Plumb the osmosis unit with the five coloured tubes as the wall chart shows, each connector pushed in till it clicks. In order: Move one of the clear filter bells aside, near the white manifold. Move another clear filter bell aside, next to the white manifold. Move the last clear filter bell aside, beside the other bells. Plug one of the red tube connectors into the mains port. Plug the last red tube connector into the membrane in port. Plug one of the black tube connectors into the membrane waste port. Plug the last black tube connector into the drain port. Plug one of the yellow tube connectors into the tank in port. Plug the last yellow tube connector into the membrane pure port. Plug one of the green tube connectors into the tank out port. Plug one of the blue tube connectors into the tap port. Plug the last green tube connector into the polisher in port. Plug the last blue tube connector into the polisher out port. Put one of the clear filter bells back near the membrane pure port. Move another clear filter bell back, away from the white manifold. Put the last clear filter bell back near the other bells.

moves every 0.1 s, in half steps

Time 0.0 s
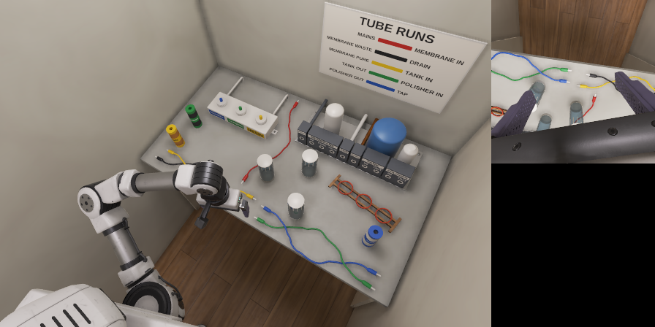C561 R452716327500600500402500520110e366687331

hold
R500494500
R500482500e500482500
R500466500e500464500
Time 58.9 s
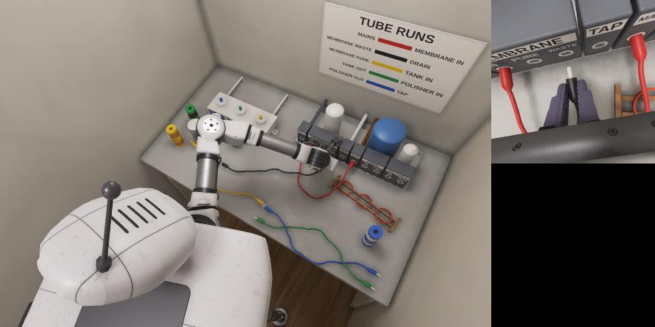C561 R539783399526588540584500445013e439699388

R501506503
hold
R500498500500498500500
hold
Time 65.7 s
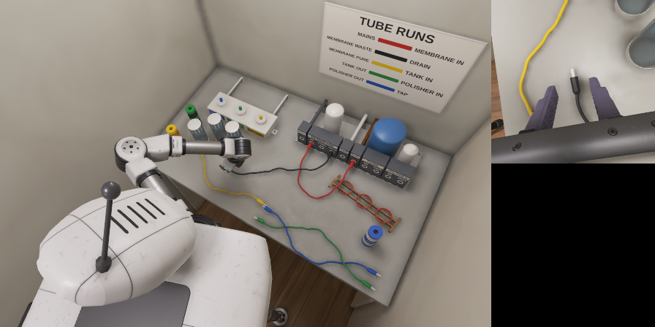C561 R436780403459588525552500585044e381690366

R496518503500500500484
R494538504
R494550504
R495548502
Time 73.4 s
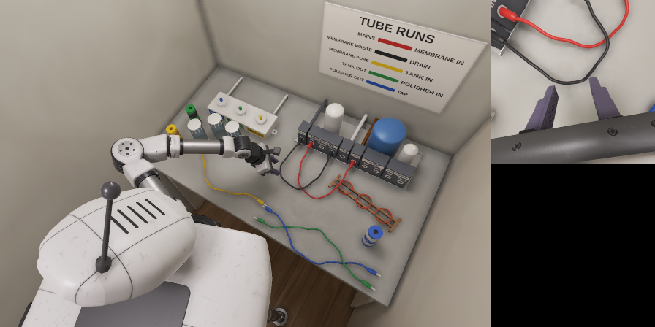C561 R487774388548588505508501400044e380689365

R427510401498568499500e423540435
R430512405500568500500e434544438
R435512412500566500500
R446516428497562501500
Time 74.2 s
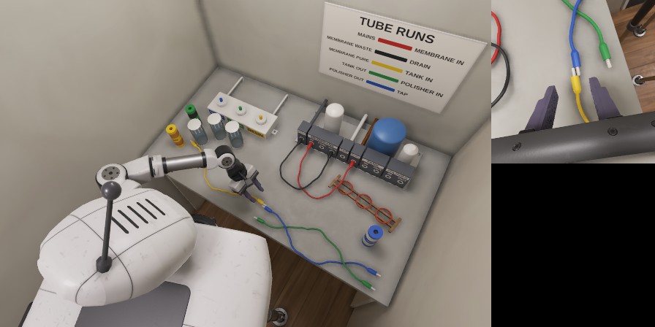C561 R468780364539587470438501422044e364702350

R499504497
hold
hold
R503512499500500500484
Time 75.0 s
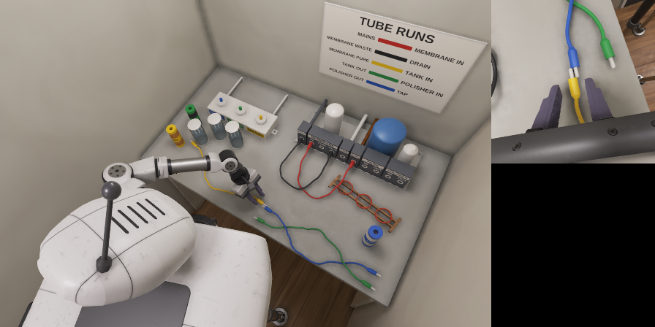C561 R469789363538587469438499422028e366706353

R504532497
R501526498
R500522500
R499514502
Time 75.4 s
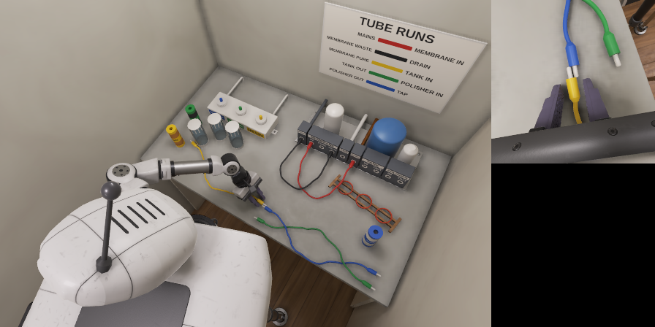C561 R469794362538587469438500422028e367709355

R500506500
hold
R500500500500500500472
hold
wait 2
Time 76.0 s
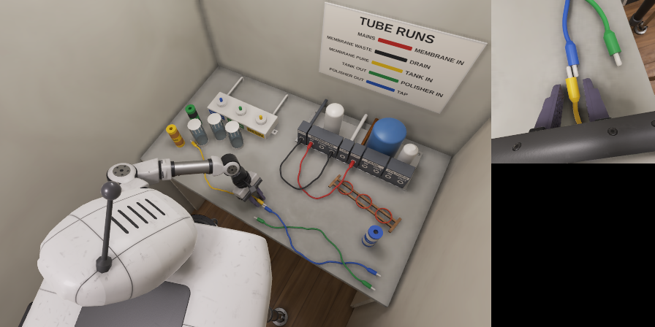C561 R469794363538587469438500422026e367710355

hold
hold
hold
hold
R502482501500498500500
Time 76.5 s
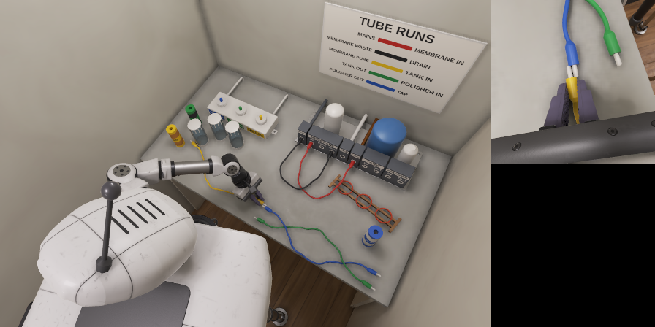C561 R469794363538587469438500422013e367710355

R504460502500494500500
R507434503500490500500
R515412505500486500500
R531398510500480500500
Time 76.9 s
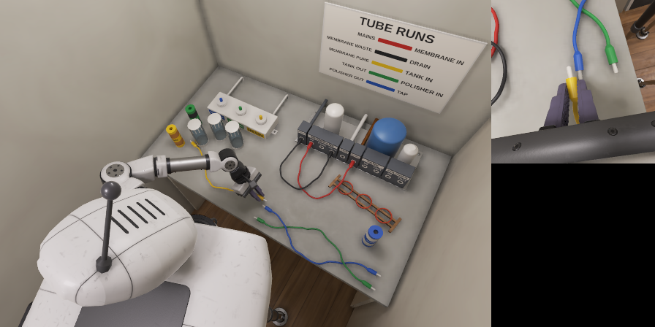C561 R472778363540588473445500416013e366699353

R548396516500476500500
R571408523500472500500
R591426528500470500500
R606448533501470498500
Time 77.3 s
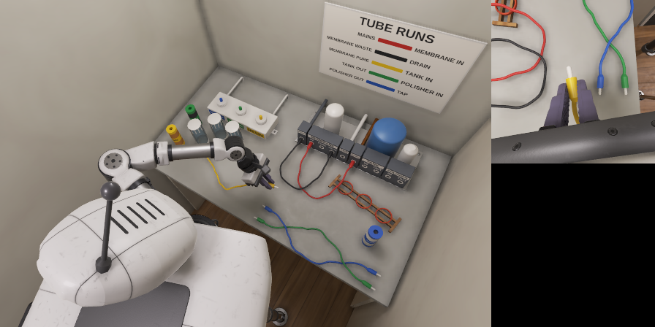C561 R485762367544588481461499408013e374690359

R614468536501470498500
R618482536501470498500e599478571
R620488537500472500500e603490568
R620490537501472498500e609496560
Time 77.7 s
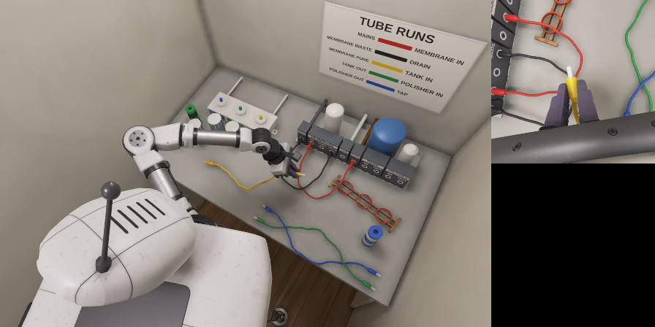C561 R510756374547588490481499402013e395684373

R619492539503470499500e609506554
R619492539502470501500
R619492539500472500500
R619492539501472498500
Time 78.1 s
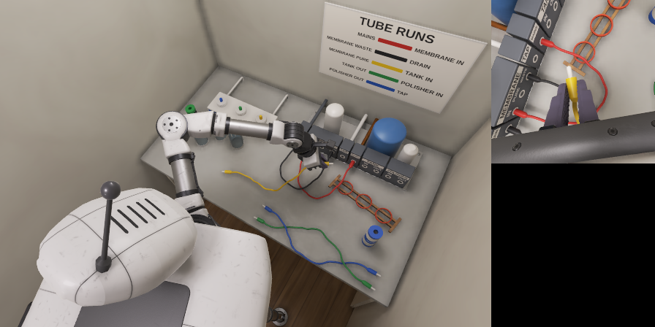C561 R536754381548588500502499400013e419683382

R616492539503472499500e615506519
R616492539502470501500e614524516
R617496538502468501500e618522507
R616510526502462501500e625508493
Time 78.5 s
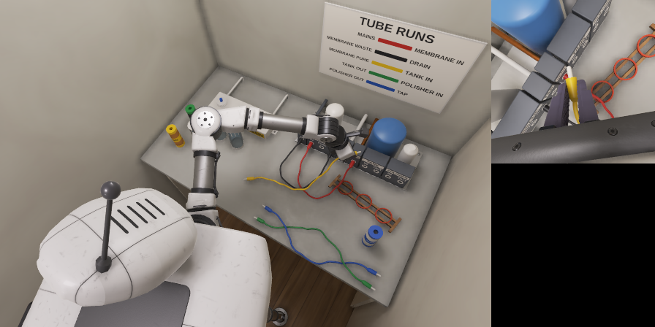C561 R561752388547588510523499403013e444686385

R604526509503454499500
R555552477503450499500
R499574451502452501500
R460588439502454501500
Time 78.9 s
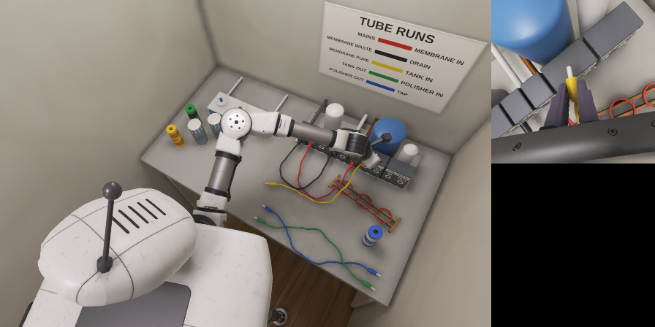C561 R573762384541587526554500416013e463685381

R451590444500456500500
R466584469500456500500
R486574498500456500500
R501552516500466500500
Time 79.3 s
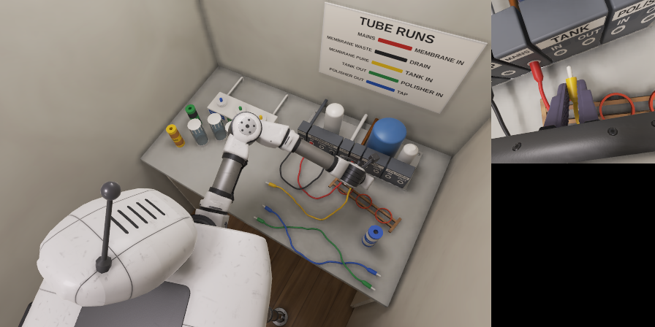C561 R566779377531587538578500437013e470691380

R509530524500478500500
hold
R503502504500496500500
hold
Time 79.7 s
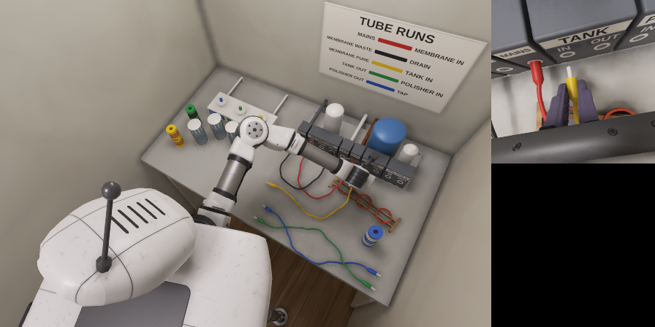C561 R568783380527587541584500446013e473694379

hold
R506498510497500501500
R512498517496500503500
R514498518
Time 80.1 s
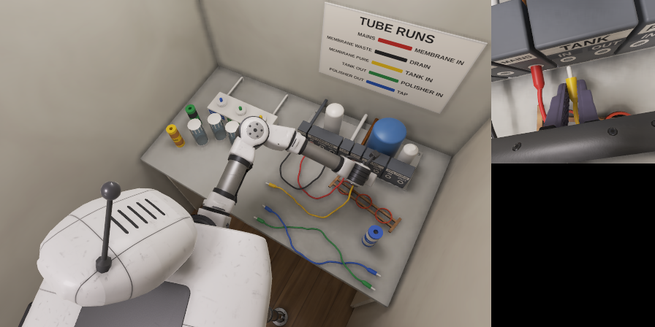C561 R569783382526588540584500446013e474695379

R511500514
R509500513
R509500513
R510500516
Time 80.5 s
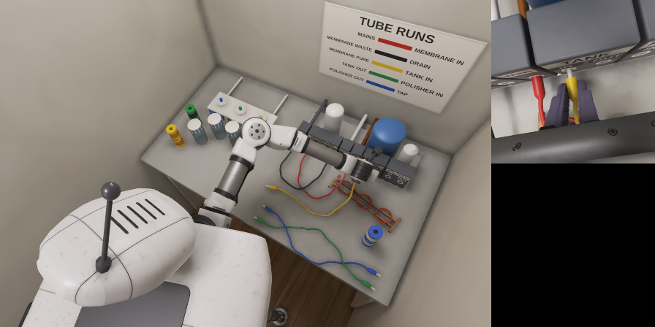C561 R571783384525589539584500446013e475696379

R512500521503500499500
R515500525505500498500
R515500525506500496500
R517500530
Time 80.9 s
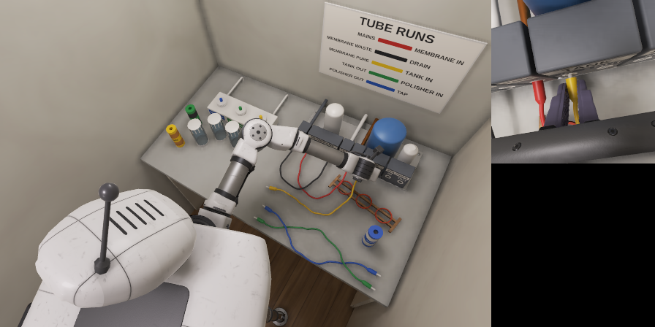C561 R572783385524589539584501446013e476697379

R520500534
R520500534
hold
hold
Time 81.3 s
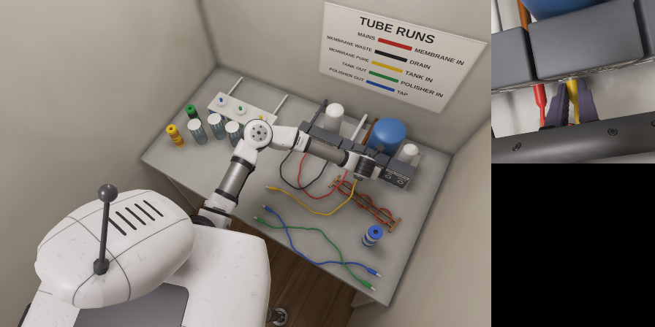C561 R572783386524589539584501446013e476697378

hold
R517500530508500493500
R516500532
hold
hold
R515500534
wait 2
R514498535
R513498537
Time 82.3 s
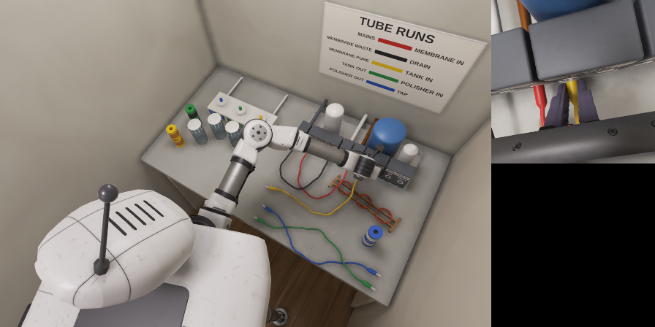C561 R572783386524589539584501446013e476697379

hold
hold
hold
R505498522
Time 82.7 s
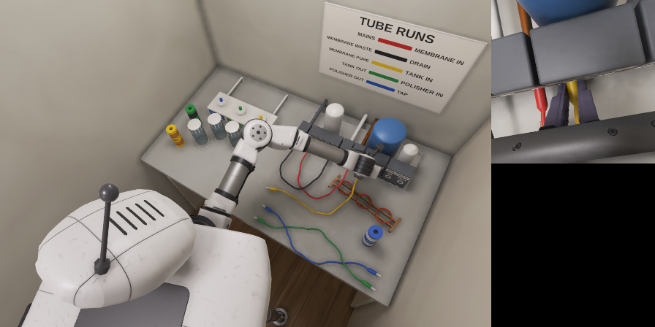C561 R573783387525589539584500445013e476697379

R499498515505498498500
R495498506503498499500
R491498500
R489498499502498501500
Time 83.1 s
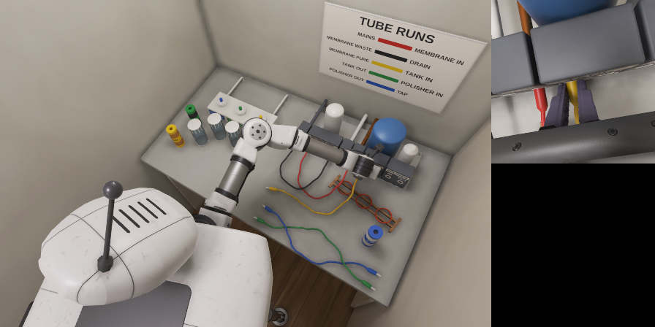C561 R573783387526588539584500445013e475697379

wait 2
R496498500499498502515
R499500502
hold
R499500502
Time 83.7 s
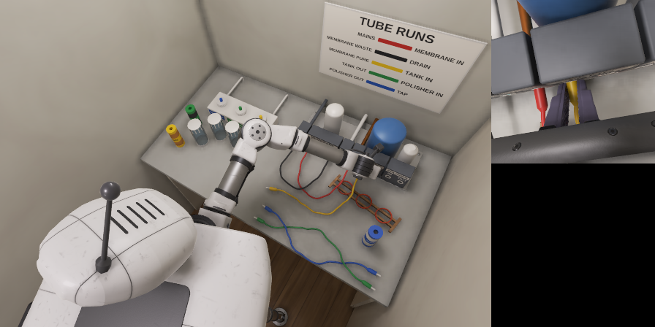C561 R573783387526588539584499445013e475697379

hold
hold
hold
hold
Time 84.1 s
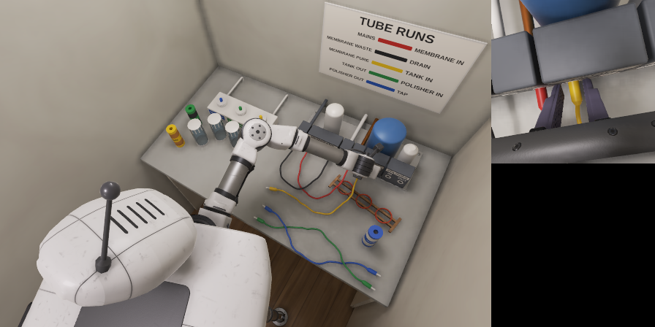C561 R573783388525588539584500446028e475697379

hold
R499486497500496500500
R496466494500492500500e501470494
R485440489500486500500e494454493
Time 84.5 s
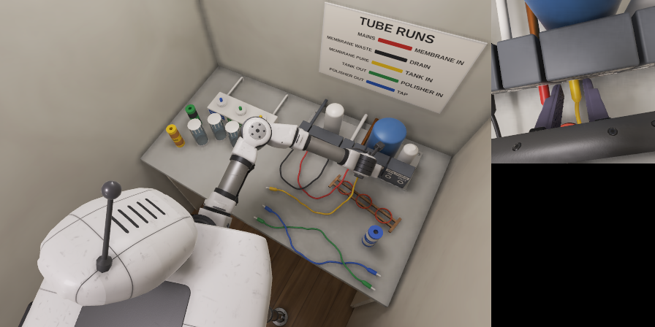C561 R572778387524588540586500449028e475695378

R470422484500478500500
R446416483499466502500
R423420486499458502516e455462505
R399442490497452501500e436488518
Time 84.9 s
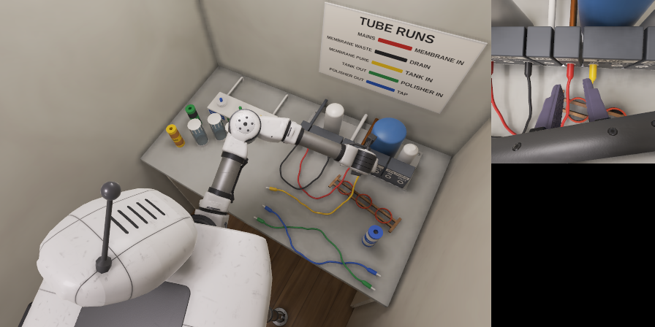C561 R559761383513589544596500473028e469684378

R382466497497450501500e424506526
R376486501497450501500e424502521
R373496502497450501500
R371500501497450501500
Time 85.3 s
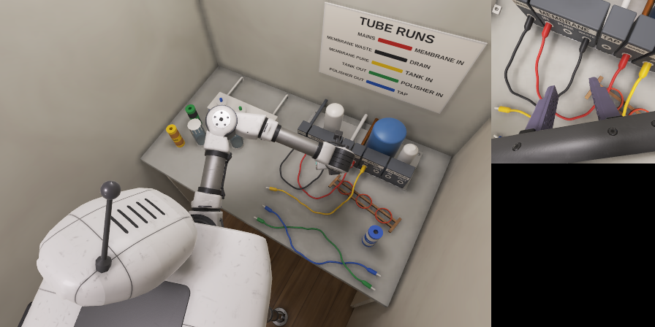C561 R533758384497590544600499509044e453683383

R372502499497452501500
R372502499496452500500e409520510
R372502499496450500500e404528508
R374504500496446500500e406514498
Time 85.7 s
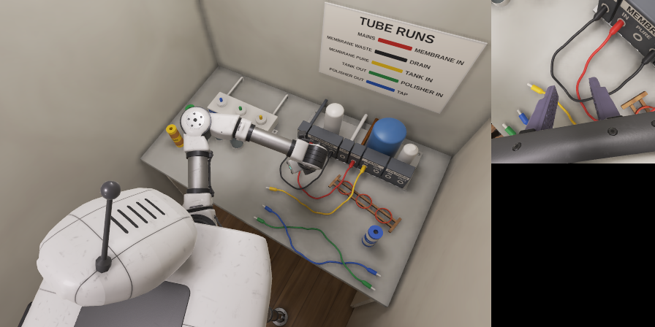C561 R506758385482591538590499543044e433685384

R379506498497444501500
R401510495498444499500
R427514496498446499500
R459516498497456501500
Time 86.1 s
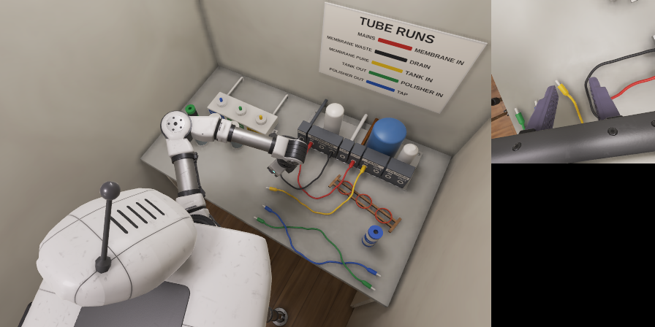C561 R487760384470591527567500574044e419685383

R483514499499470502500
R495508497500484500500
hold
R500500500
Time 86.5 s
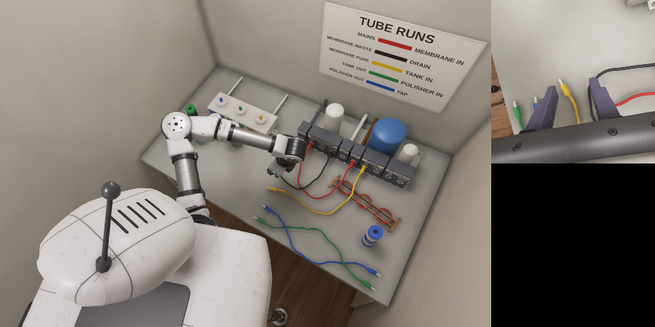C561 R486762384467591524559500581044e418686383

hold
R500502500499500502493
R498516495499502502500
R496534489500504500500
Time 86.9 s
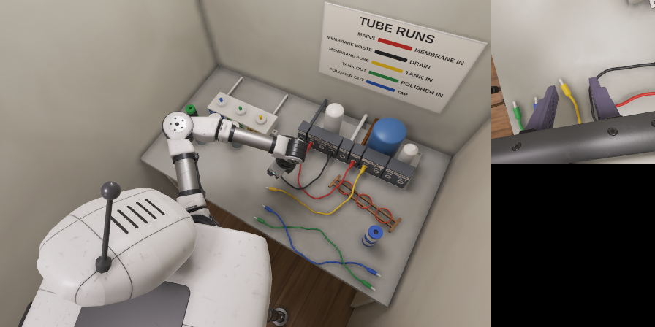C561 R486764383467591524559501580044e419686383

R493556481500506500500
R491572476500508500500
R490578473500510500500
R490576475500510500500
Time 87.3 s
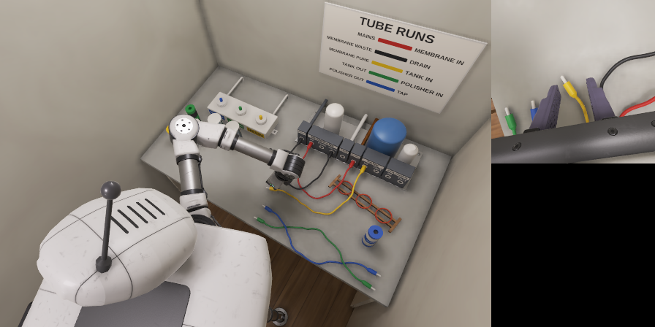C561 R484779379468591526564501577037e420693385

R492564481500506500500
R497550488501504498500
R499538493
R499534497
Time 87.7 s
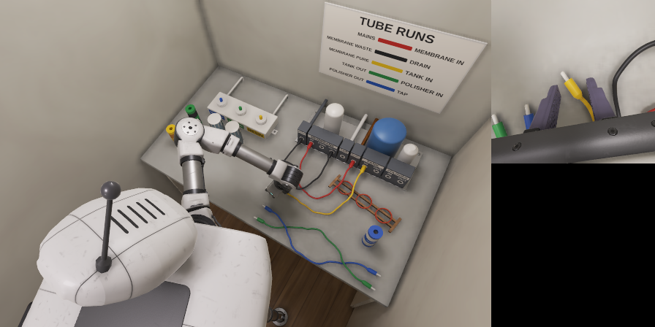C561 R483790376469591527566500575037e422700386

R500530500
R500528500
R498516499
R500506500
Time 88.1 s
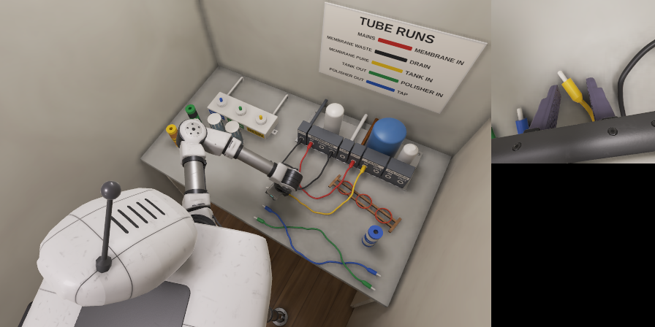C561 R483794376469591527566500575037e423703387

hold
R500500500500500500463
hold
hold
hold
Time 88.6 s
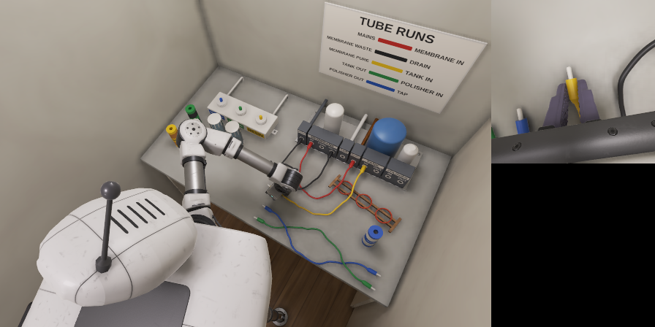C561 R483794376469591527566500575014e423703387

hold
hold
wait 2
R504484502500506500500
R509466504500512500500
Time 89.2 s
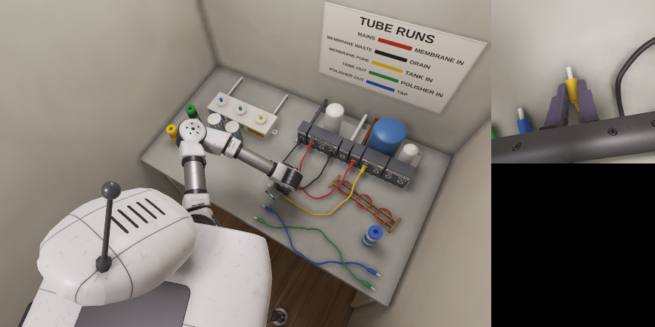C561 R483792377470591528568500573013e423702387

R522448510499524502500
R535438514497536501500
R552442525498552499500
R564456533500562500500
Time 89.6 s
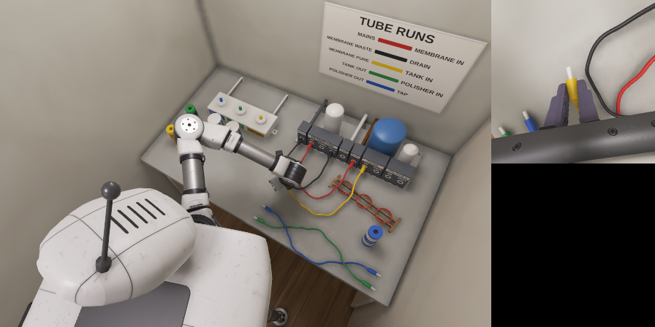C561 R492780380479591535587501549013e424694386

R573474537500568500500
R577488539501568498500
R577496539499568497500
R577500539498568499500
